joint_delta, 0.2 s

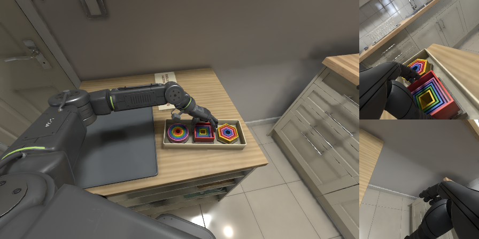R joints -6 124 23 118 -78 57 -136, 466 -294 321, 0 0 -100, 100 0 0, 81, tips 13 -10 103, 18 89 104, 3 90 105, -11 90 102, -24 88 86. L joints 67 42 -80 101 97 -47 -23, 478 40 50, -11 -18 -98, -30 94 -13, 72, tips 12 1 105, 20 -84 105, 5 -84 105, -8 -36 47, -18 -35 43. Torso joints 705. Base. Head 18 51. Camera 126 23 530, 60 20 -77, 32 -95 0

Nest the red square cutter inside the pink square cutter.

L494499498496498504495485t500485501i499508502m500507501r500500500l500500500 B500500500
